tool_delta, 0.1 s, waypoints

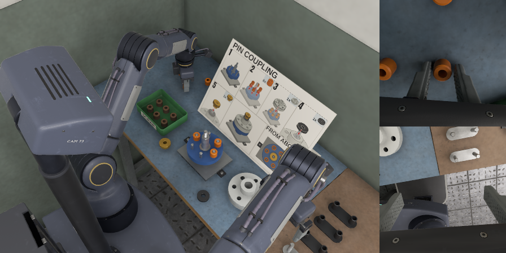R 208 856 374, 0 100 0, 57 0 -82, 110. L -18 1115 1023, 0 100 0, 17 0 -99, 31. Base. Camera 1133, 0 80 59, 100 0 0

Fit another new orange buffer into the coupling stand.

R500501500500500500500 L500500499501500500480 B501500499
